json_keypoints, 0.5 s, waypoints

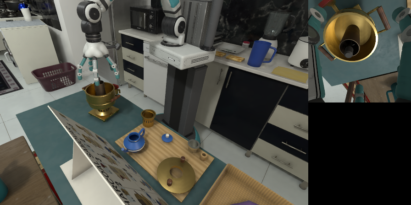R 567 97 1009, 1 0 -100, 89 47 1, 154, tips 0 -86 147, 81 -26 147, 50 68 147, -50 69 147, -80 -26 147. Base. Camera 756 805 1341, -48 -67 -57, -83 56 3
{"arm": {"points": [566.2, 96.7, 1128.6, 489.8, 56.3, 1008.0, 644.2, 137.5, 1009.1], "thumb": [0.0, -86.1, 147.4], "index": [81.1, -26.4, 146.9], "middle": [49.8, 68.0, 147.2], "ring": [-50.3, 68.8, 147.1], "little": [-80.4, -26.4, 147.2]}, "base": [0.0, 0.0, 0.000]}

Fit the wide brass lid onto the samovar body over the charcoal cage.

{"arm": {"points": [536.5, 261.2, 1120.9, 459.9, 221.3, 1000.7, 614.1, 300.8, 1001.2], "thumb": [0.0, -85.7, 146.5], "index": [79.7, -25.8, 146.6], "middle": [49.6, 69.0, 147.1], "ring": [-49.5, 67.9, 146.7], "little": [-80.8, -26.0, 147.1]}, "base": [0.1, 0.3, 0.000]}
